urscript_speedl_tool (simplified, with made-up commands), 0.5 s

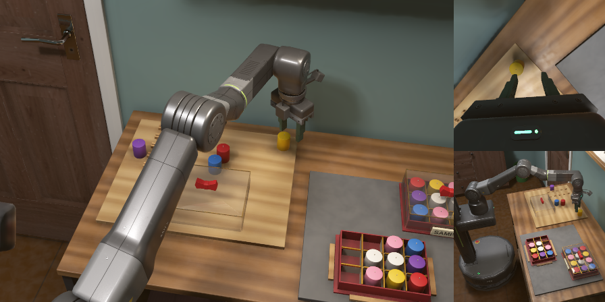R 179 966 1116, 7 100 6, 66 0 -75, 50. Base. Camera 1066, 0 68 73, 100 -1 0

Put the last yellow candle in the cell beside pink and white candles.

speedl(in_tool([0.017, -0.058, 0.022, 0.00, 0.01, -0.03]), a=5)
rq_move(140)
set_base([0.000, 0.000, 0.000])
